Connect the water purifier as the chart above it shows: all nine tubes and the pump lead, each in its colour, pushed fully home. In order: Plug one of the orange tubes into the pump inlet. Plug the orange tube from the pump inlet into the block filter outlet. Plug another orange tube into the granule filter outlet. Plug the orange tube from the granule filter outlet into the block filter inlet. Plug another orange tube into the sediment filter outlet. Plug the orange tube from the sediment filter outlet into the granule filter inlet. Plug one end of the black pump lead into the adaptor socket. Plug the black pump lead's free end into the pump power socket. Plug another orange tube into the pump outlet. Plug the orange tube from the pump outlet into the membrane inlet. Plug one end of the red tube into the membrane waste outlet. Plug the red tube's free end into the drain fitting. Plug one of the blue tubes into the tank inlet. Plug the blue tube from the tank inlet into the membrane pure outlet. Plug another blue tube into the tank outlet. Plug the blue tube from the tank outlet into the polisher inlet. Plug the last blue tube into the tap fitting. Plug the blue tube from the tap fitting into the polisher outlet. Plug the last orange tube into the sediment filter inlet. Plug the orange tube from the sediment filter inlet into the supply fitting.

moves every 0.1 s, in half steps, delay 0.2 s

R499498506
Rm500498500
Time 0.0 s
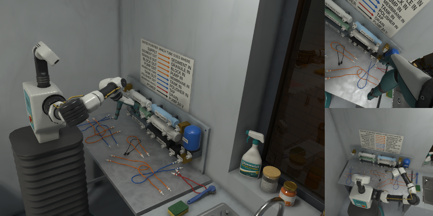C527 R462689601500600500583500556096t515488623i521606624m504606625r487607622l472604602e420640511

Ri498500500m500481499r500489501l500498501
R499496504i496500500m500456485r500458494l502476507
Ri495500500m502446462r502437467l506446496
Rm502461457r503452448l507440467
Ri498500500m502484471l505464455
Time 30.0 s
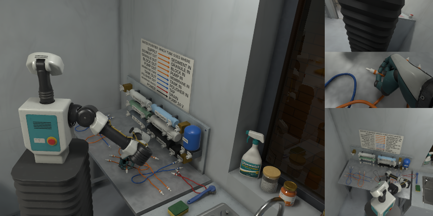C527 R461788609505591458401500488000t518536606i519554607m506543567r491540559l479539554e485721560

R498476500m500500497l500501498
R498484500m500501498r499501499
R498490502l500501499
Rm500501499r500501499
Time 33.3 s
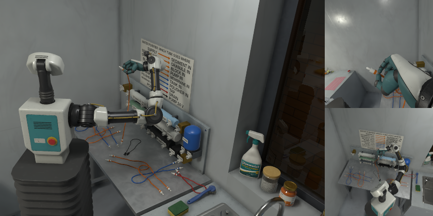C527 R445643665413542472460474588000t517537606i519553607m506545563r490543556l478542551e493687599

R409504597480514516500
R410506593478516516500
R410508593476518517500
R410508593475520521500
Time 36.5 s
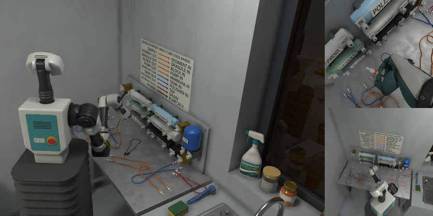C527 R446740688479559578574561473000t517537606i519554608m506545563r490543556l478542551e421750600

R511588433471542500500t501510495i501490494
R535590454468542489500i502491495
R546584496465536484500i502490494
R546576533462526486500t501508496i500492495
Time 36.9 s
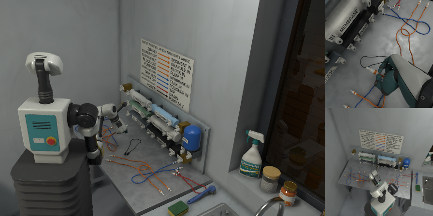C527 R449760673502574567561553441000t518537606i520554608m506545563r490543556l478542551e416754591

R556562553466518486500i500491495
R575552561472510486500t502510495i502490494
R574538553478506487500t501511494
R557524537485504493500i502489493
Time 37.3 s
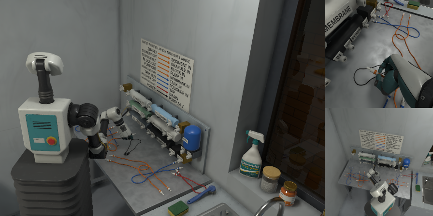C527 R463776682519587546555529422000t517537606i519553608m506545563r490543556l478542551e422747605

R536510522491502496500
R523500515t502511494
R512496509
R507496506t501508496i500492495
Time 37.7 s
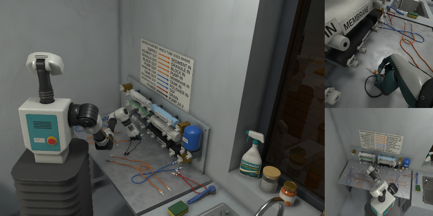C527 R473780688524589538554520418000t518537606i520553608m506545563r490543556l478542551e427741615

Rt500505498i499495497
hold
hold
hold
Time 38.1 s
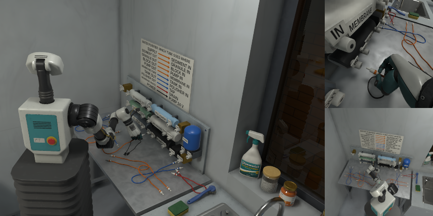C527 R474780689523589538555520419000t517537606i519554608m506545563r490543556l478542551e428741615

hold
R499494496
hold
hold
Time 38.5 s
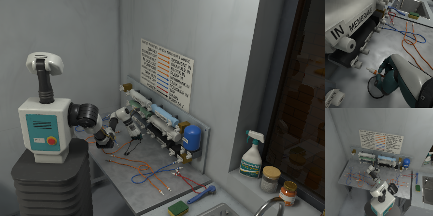C527 R474780689523589538555520419000t517537606i519554608m506545563r490543556l478542551e428741615

hold
R503500503
R508502508
R512498509
R512494509
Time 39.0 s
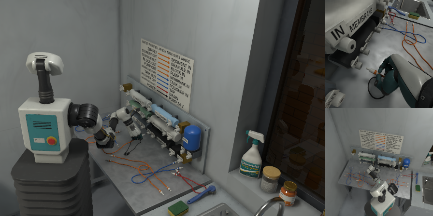C527 R475780690523589538555520419000t517537606i519554608m506545563r490543556l478542551e428740616

R511494506
R509494504
R507494504
hold
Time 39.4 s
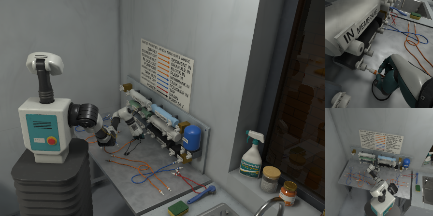C527 R478780692524589538555520419000t517537606i519554608m506545563r490543556l478542551e430738618

R502494500t501506497i501494496
R504494501t501507497i501493496
Rt502508496i502492495
Rt502509495i502491494
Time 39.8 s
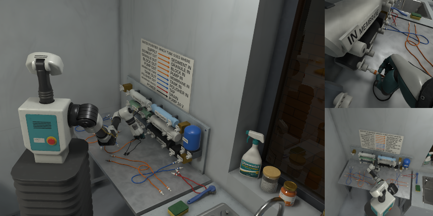C527 R479780692523589538555520419000t517537606i519554608m506545563r490543556l478542551e430738619

Rt502510495i502490494
Rt502511494i502489493
hold
R502490498
